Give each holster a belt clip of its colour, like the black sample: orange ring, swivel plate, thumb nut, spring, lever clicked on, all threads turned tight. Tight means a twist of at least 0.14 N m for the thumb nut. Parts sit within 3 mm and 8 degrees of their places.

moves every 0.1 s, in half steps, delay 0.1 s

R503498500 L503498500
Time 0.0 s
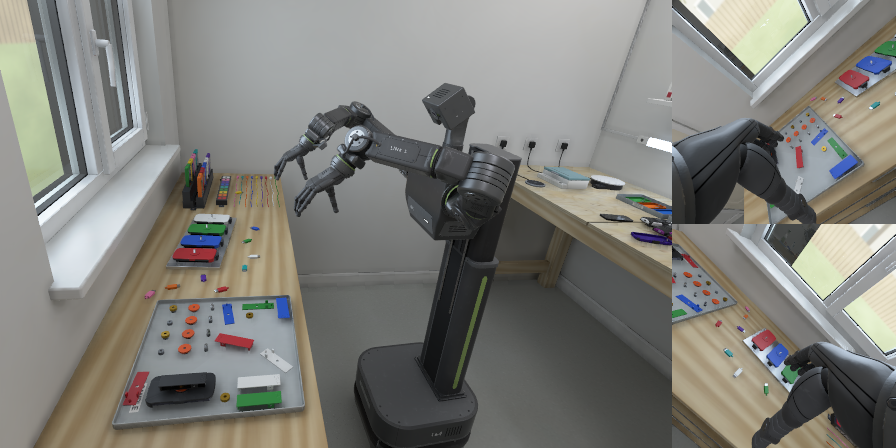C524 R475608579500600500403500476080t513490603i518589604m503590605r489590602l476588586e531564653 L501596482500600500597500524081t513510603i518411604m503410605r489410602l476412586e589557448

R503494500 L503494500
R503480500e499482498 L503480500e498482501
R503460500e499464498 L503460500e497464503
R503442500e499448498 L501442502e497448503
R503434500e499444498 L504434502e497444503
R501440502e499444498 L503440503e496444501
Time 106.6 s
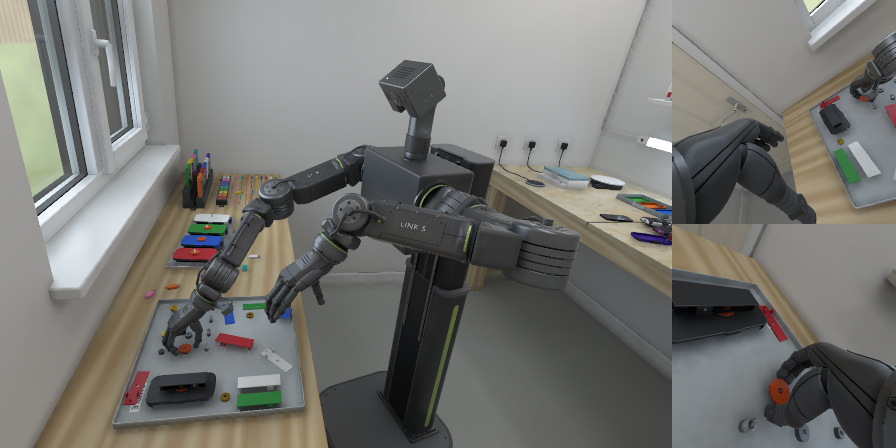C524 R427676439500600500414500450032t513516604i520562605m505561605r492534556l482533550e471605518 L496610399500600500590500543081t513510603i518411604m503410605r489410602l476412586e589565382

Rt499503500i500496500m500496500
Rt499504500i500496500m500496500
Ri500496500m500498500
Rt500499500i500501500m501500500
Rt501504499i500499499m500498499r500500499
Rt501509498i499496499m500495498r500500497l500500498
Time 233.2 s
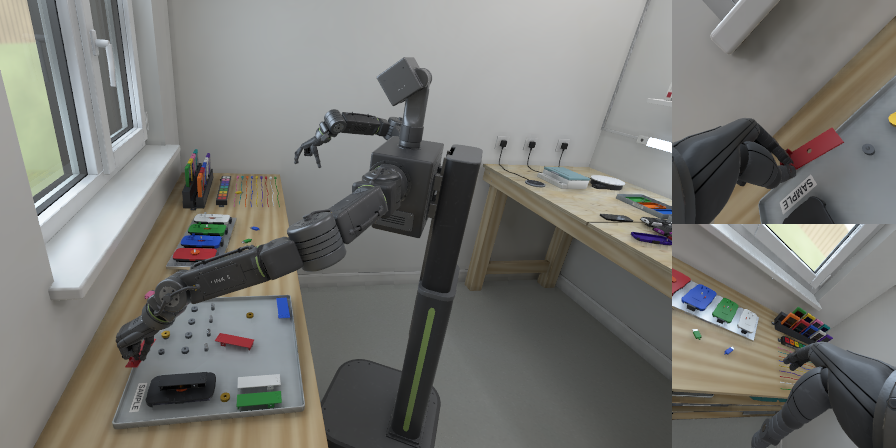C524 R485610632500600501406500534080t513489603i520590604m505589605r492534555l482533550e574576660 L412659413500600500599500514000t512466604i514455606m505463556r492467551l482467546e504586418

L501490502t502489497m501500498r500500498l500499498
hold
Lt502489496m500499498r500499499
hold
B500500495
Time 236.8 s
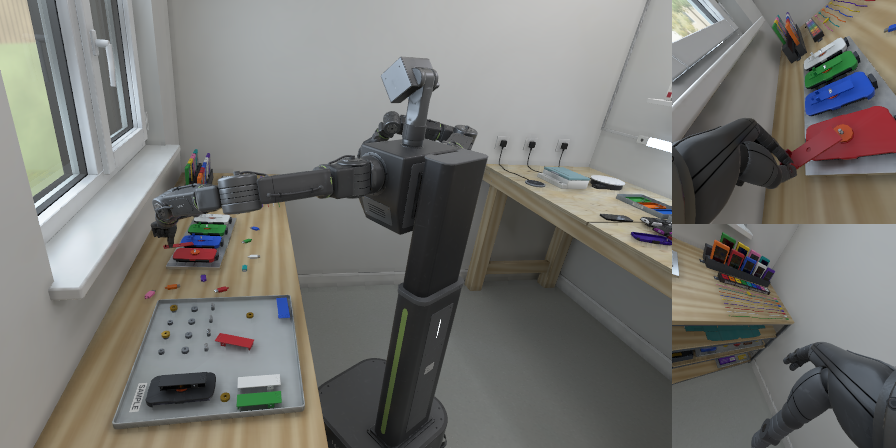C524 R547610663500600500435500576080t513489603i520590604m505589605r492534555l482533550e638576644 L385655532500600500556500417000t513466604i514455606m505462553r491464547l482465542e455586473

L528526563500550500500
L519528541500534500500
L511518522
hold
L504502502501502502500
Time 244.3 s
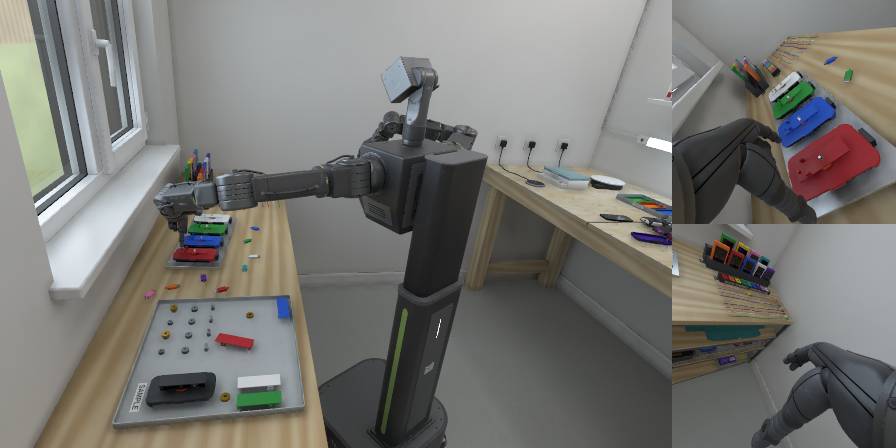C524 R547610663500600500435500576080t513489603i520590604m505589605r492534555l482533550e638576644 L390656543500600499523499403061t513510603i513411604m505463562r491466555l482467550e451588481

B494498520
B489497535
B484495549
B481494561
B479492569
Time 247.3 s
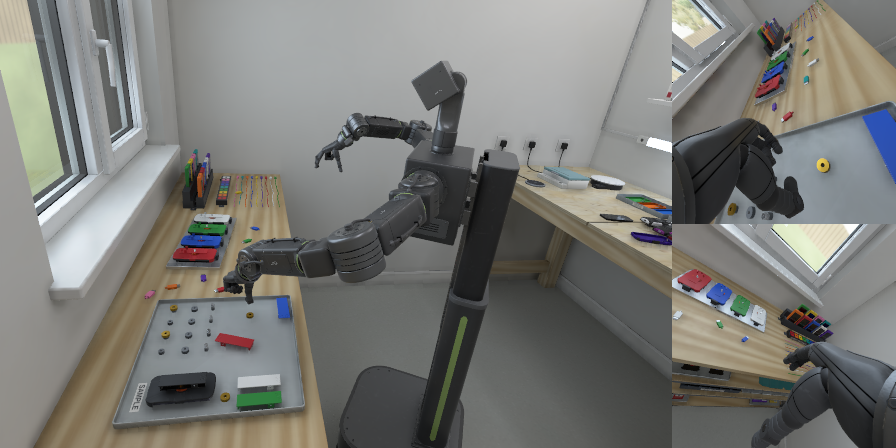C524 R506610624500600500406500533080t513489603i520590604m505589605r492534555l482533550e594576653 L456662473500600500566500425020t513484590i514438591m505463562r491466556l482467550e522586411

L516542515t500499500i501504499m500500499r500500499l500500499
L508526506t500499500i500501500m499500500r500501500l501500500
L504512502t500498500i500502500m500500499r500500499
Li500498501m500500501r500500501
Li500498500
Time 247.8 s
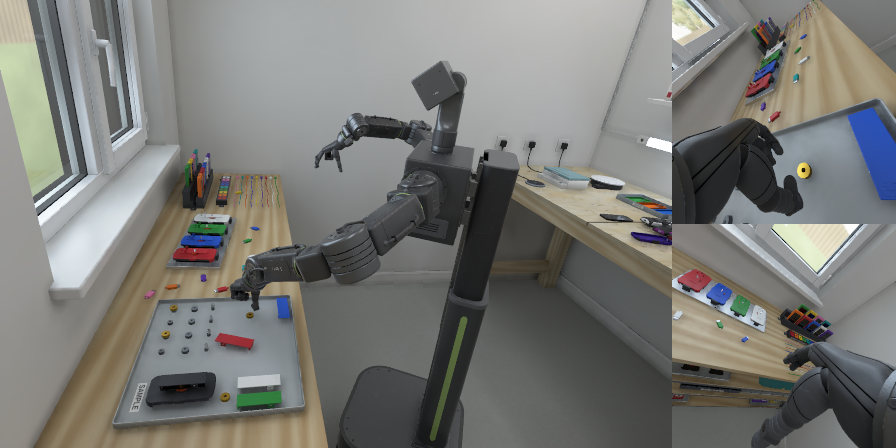C524 R506610624500600500406500533080t513489603i520590604m505589605r492534555l482533550e595576653 L458669476500600500565500424018t513483590i514441591m505463562r492466555l483467550e520589413

hold
hold
L500508503e490496506
L498518504
L498530504
L500538503
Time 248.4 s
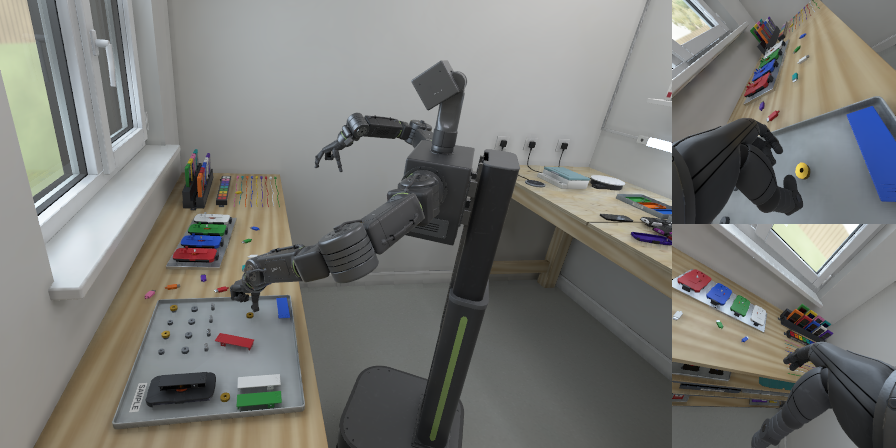C524 R506610624500600501406500533080t513489603i520590604m505589605r492534555l482533550e595576653 L458671476500600500565500424019t513482590i514439591m505463563r492466556l483467550e519588414

L501538502
L503532500
L502522499
L503514500
hold
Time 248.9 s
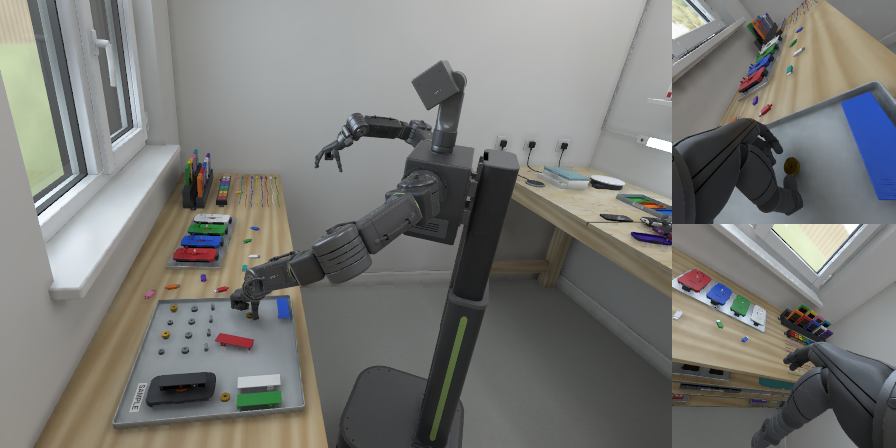C524 R506610624500600500406500533080t513489603i520590604m505589605r492534555l482533550e595576653 L458678477500600500565500424019t513482590i514439591m505463563r492466556l483467550e516591416

hold
hold
L502500499
hold
hold
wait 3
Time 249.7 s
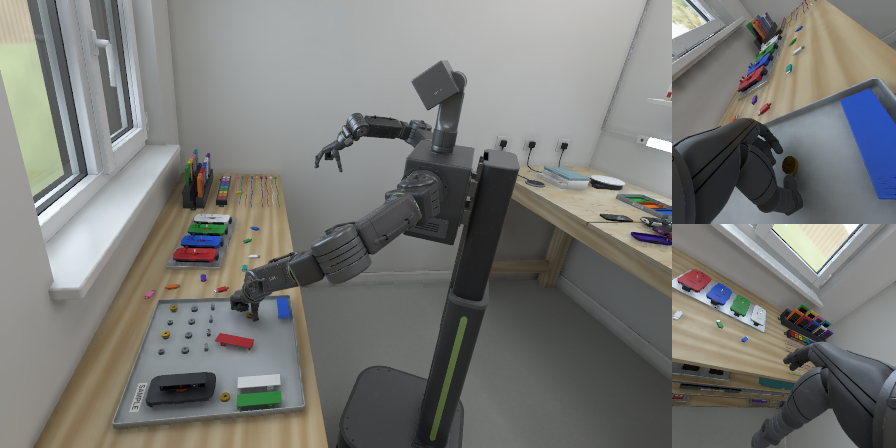C524 R506610624500600500406500533080t513489603i520590604m505589605r492534555l482533550e595576653 L458678477500600500565500424019t513482590i514439591m505463563r492466556l483467550e516591417

L503500500
L503502500
hold
L501504502
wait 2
L502502499
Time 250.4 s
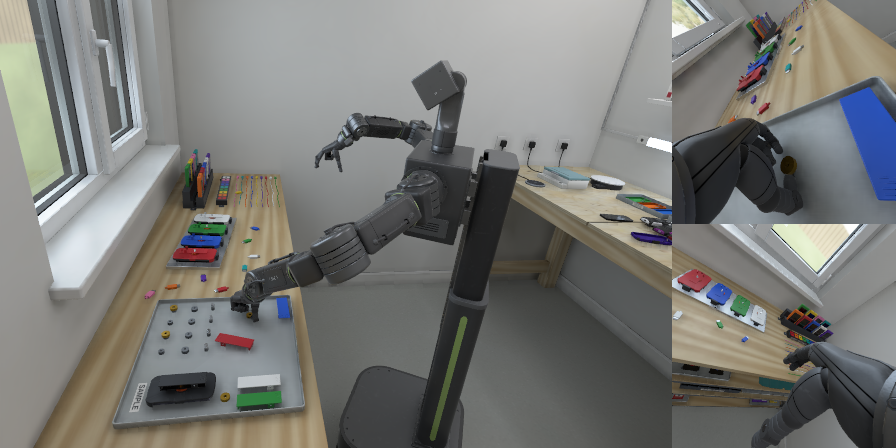C524 R506610624500600500406500533080t513489603i520590604m505589605r492534555l482533550e595576653 L458679477500600500565500424019t513482590i514439591m505463563r492466556l483467550e515591417

L502502499
L502504499
hold
L503502500
L503502500
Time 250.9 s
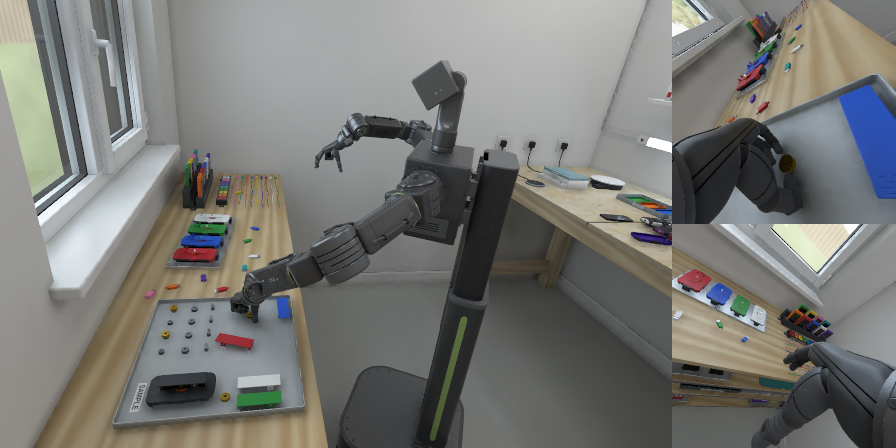C524 R506610624500600500406500533080t513489603i520590604m505589605r492534555l482533550e595576653 L458680477500600500565500424019t513482590i514439591m505463563r492466556l483467550e515592417

hold
L503502500
hold
L502504499
hold
L503498500t501500500i500500501
hold
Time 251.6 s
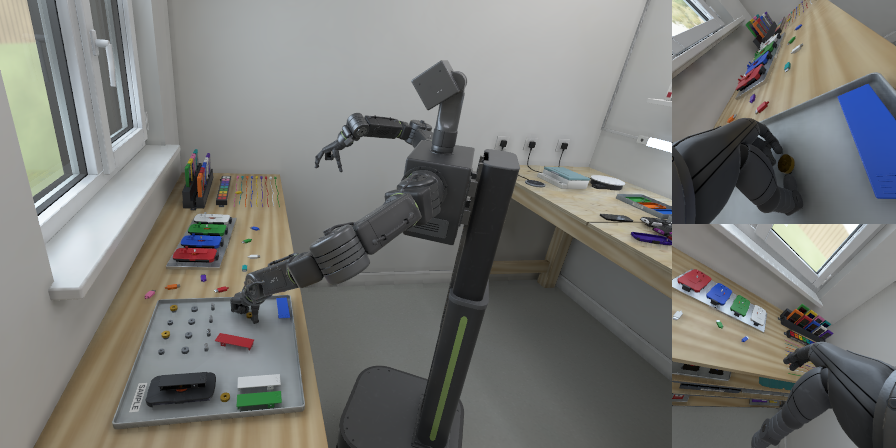C524 R506610624500600500406500533080t513489603i520590604m505589605r492534555l482533550e595576653 L458680477500600500565500424019t513482590i514439591m505463563r492466556l483467550e515592417

hold
L500500500i499499501
hold
hold
hold
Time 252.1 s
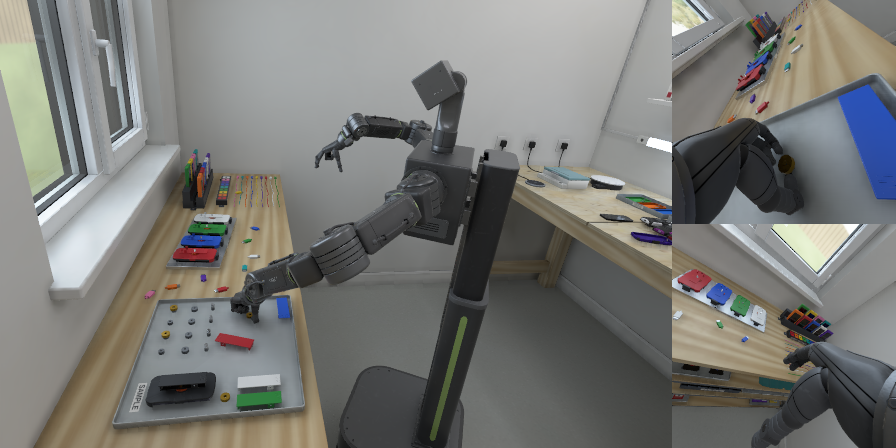C524 R506610624500600500406500533080t513489603i520590604m505589605r492534555l482533550e595576653 L458680477500600500565500424018t514482590i514439591m505463563r492466556l483467550e515592417

L500500500498500501500i499499501
hold
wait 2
Li499498501
Lt500497500i500502501
Lt500495500i500505500
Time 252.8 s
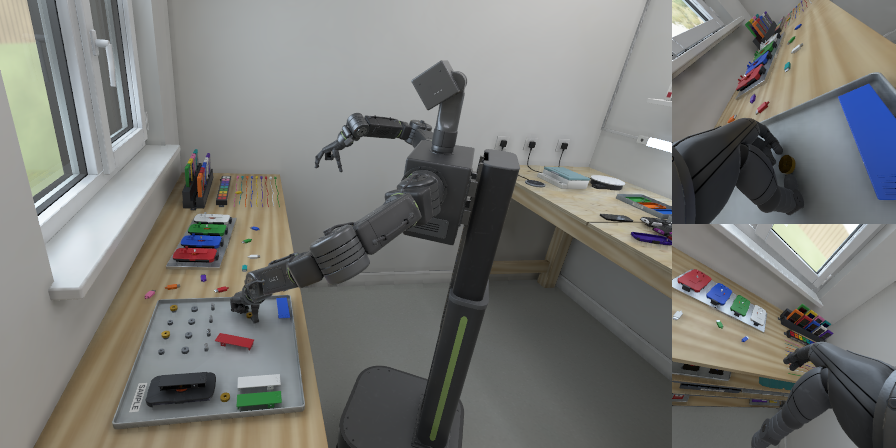C524 R506610624500600500406500533080t513489603i520590604m505589605r492534555l482533550e595576653 L458680477499600500565500424018t514482590i514440591m505463563r492466556l483467550e515592417

hold
Lt500497500i500505500
Li500505500
Lt500498500i500505500
Li500501500
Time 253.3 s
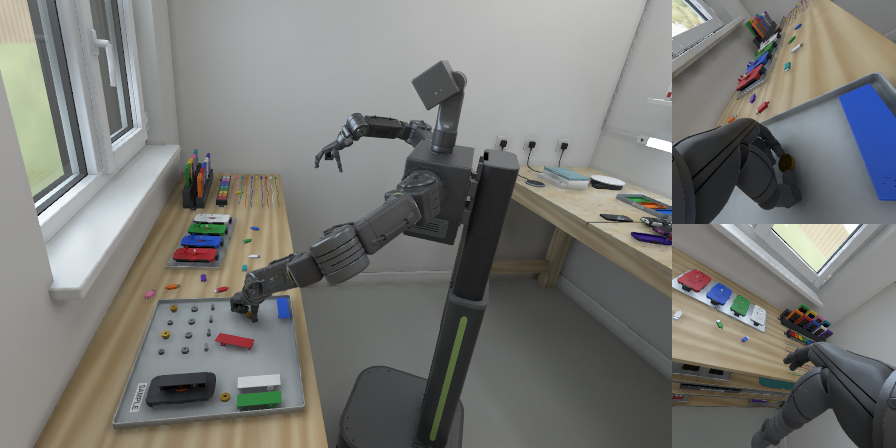C524 R506610624500600500406500533080t513489603i520590604m505589605r492534555l482533550e595576653 L457680477499600500565500424010t514477590i515446591m505463563r492466556l483467550e515592417

Lt500499499i500501499m500500499r500500499l500500499
Lt501498498i501503498m500500497r500500497l500500498
L502494499
L503488500t501497499i501504499m500500497r500500498l500500498
L503474500t500498500m500500497r500500498l500500498
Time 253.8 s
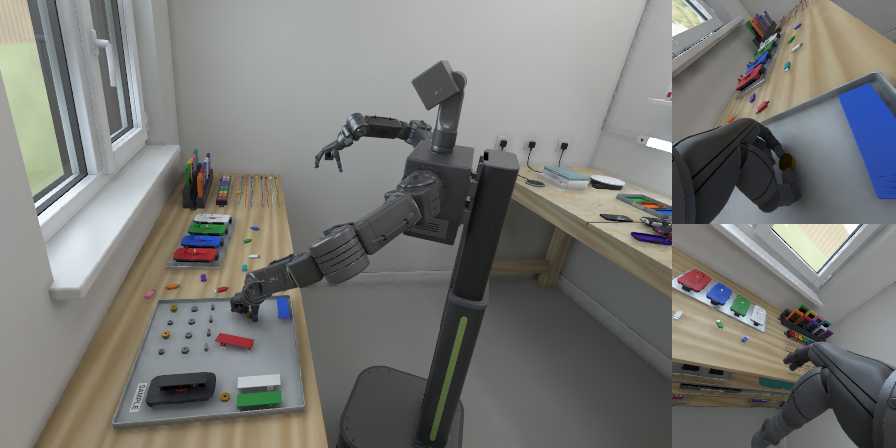C524 R506610624500600500406500533080t513489603i520590604m505589605r492534555l482533550e595576653 L458680477499600500565500424008t515476590i515447591m505463560r492466553l482467548e515592417

L503462500t500499500i500503500r500500498
L503440500m500500498l500499498
L501422502r500499499
L501414502
L503422500
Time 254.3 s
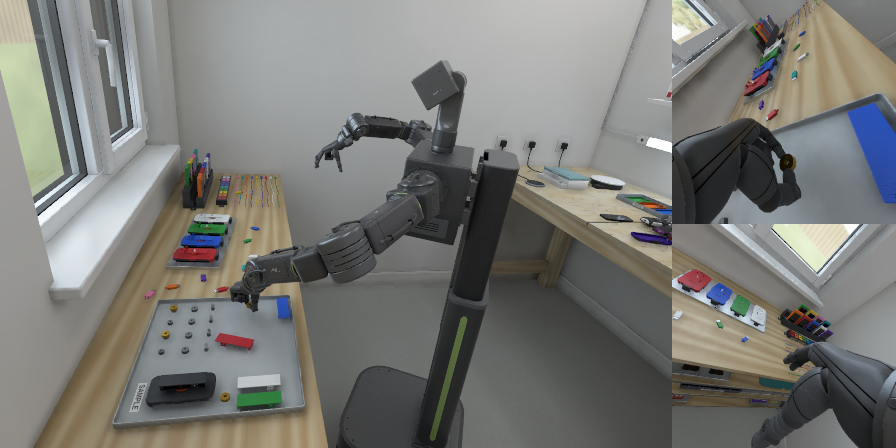C524 R506610624500600500406500533080t513489603i520590604m505589605r492534555l482533550e595576653 L458670477499600499565500424008t515476590i515447592m505463557r492466551l482466546e518589415

L503446500
hold
hold
hold
hold
B502500497
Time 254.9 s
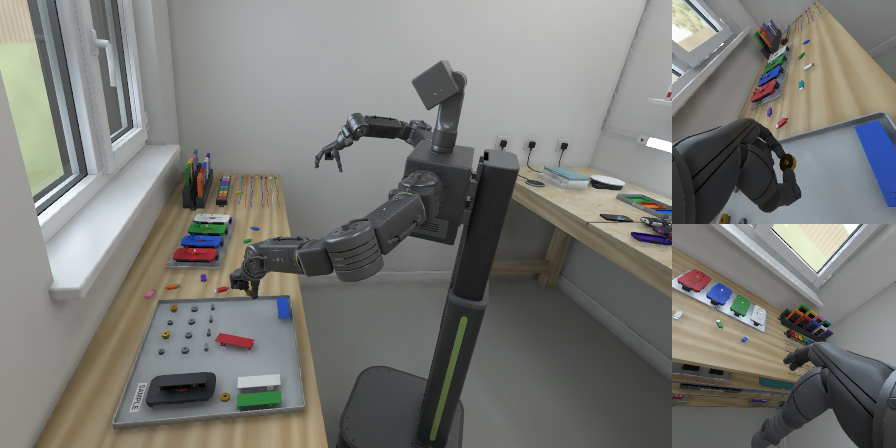C524 R506610624500600500406500533080t513489603i520590604m505589605r492534555l482533550e595576653 L458661477499600499565500424008t515476590i515447592m505463557r492466551l482466545e521587412

B506500486
B513500471
B520499457
B526499445
B530498435
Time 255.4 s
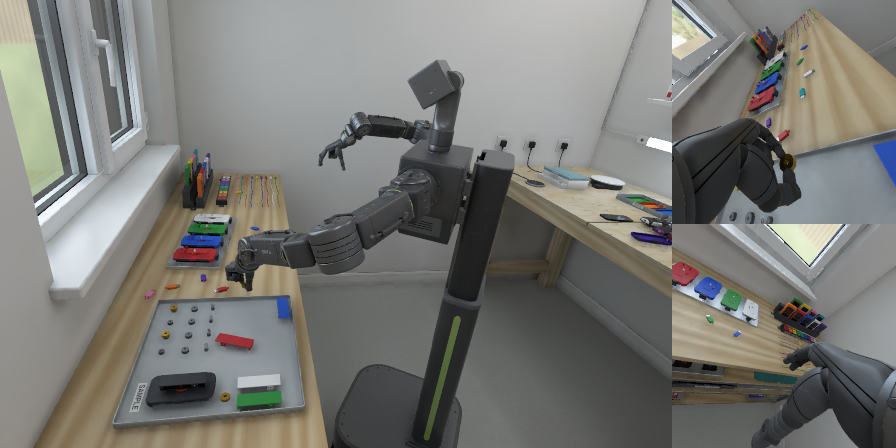C524 R510610631500600501408500540080t513489603i520590604m505589605r492534555l482533550e600576654 L451661488499600500560500420008t515476590i515447592m505463557r492466551l482466545e509587420

L501498502 B533498428
B534497425
B534497425
B532498429
B529498436
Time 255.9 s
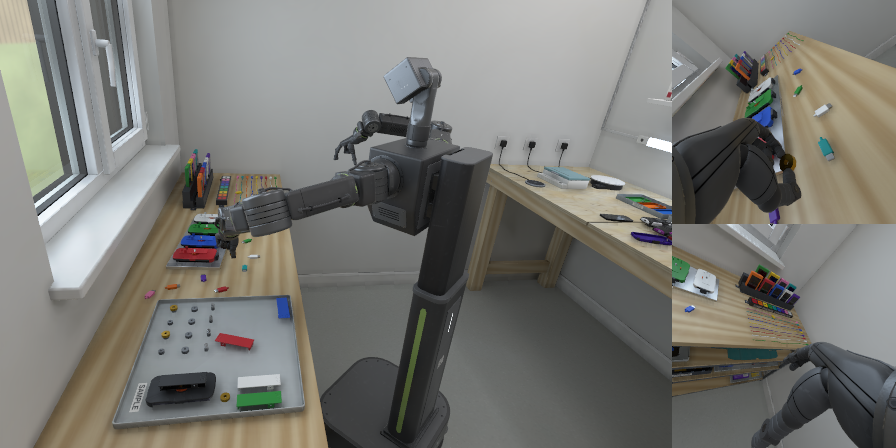C524 R526610658500600500422500562080t513489603i520590604m505589605r492534555l482533550e619576657 L432662535499600500537500407008t515476590i515447592m505463557r492466551l482466545e472587453

B524499446
B519499459
B512500474
Lt499499499m500500501l500500501 B505500489
hold
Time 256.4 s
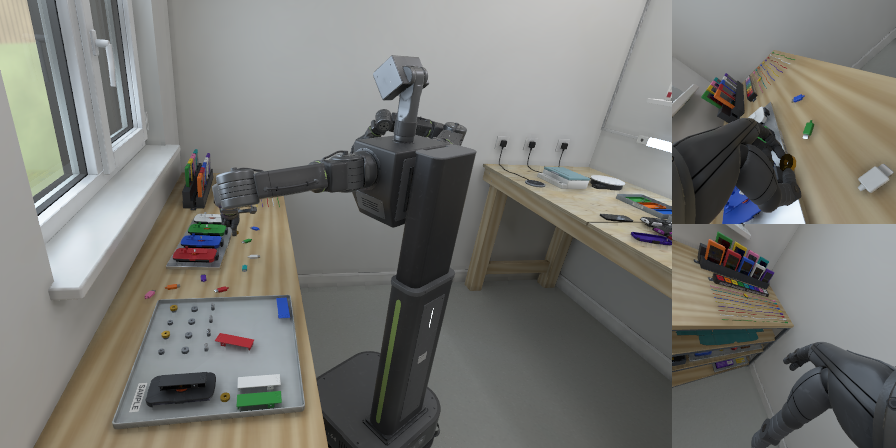C524 R541610674500600500434500575080t513489603i520590604m505589605r492534555l482533550e632576656 L427661569499600500520500402008t515476590i515447592m505463557r492466551l482466545e451586481

hold
hold
hold
hold
hold
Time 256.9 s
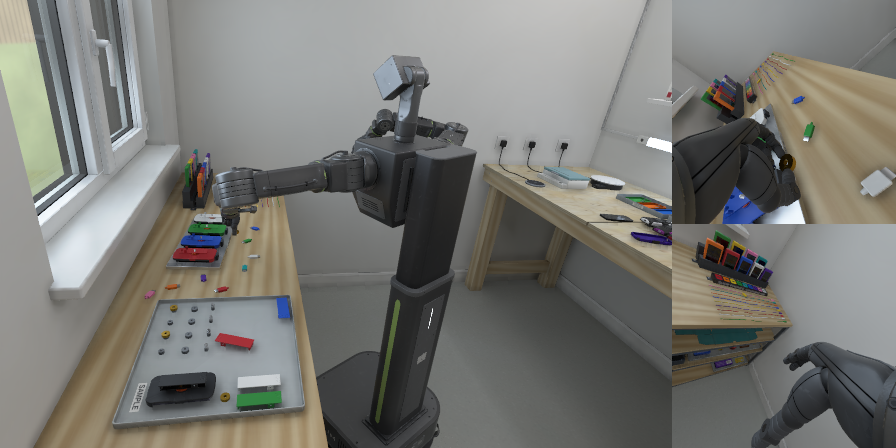C524 R541610673500600500434500575080t513489603i520590604m505589605r492534555l482533550e632576656 L427661569499600500520500402008t514476590i515447592m505463557r492465551l482466546e451587481

hold
hold
L485490486
L465484472502502499500
L437482448502504499500
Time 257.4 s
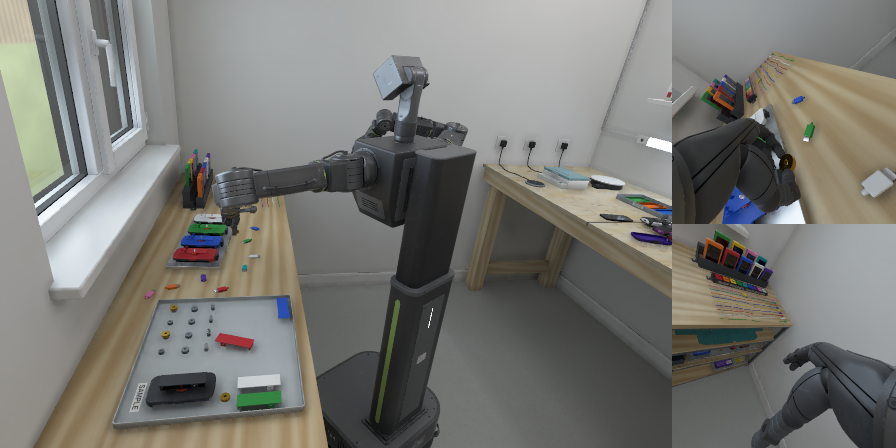C524 R541610673500600500434500575080t513489603i520590604m505589605r492534555l482533550e632576656 L426661569499600500520500402008t514476590i515447592m505463557r492465551l482466546e451586481

L416484430500506500500
L401492418500506500500
L396500415500506500500
L400514420500506500500t500499500i501504498
L411524429500506500500t500498500i501505498m500500499r500500499l501500499
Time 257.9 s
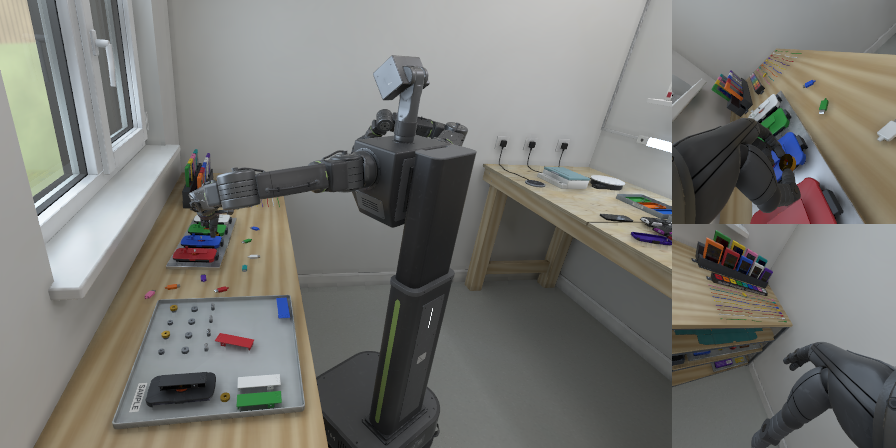C524 R541610673500600500434500575080t513489603i520590604m505589605r492534555l482533550e632576656 L410659555500600500517500401008t514476590i515447592m505463557r492465551l482466546e453586478

L436530447t500497499i501506497
L461528467t500496499m500500498r500499498l500500498
L484520485500502503500
Li501504498m500499498
L502502499t501497499m500499500
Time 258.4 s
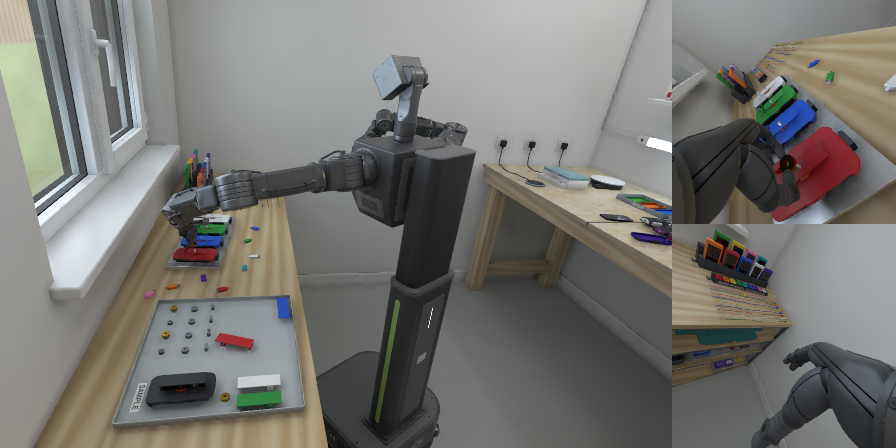C524 R541610673500600500434500575080t513489603i520590604m505589605r492534555l482533550e632576656 L396664545501600500514500401008t514476591i515448591m505463556r492465549l482466544e451589482

Lm500500501r500500501l501500501
Li500503499
L502498499
hold
Lm500500501r500501501l500500501
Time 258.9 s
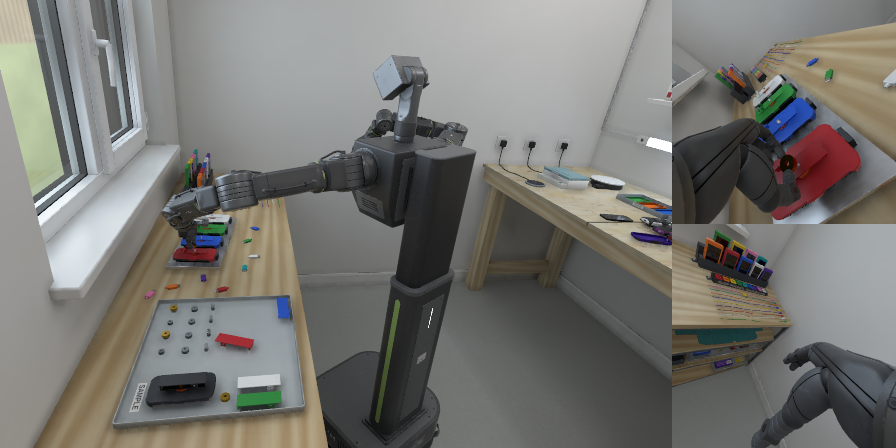C524 R541610673500600500434500575080t513489603i520590604m505589605r492534555l482533550e632576656 L396665545500600500514500401008t514476591i515448591m505463556r492465550l482466545e451589483

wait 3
L503500500
L501502504
L501506507
L502508509
L502512506
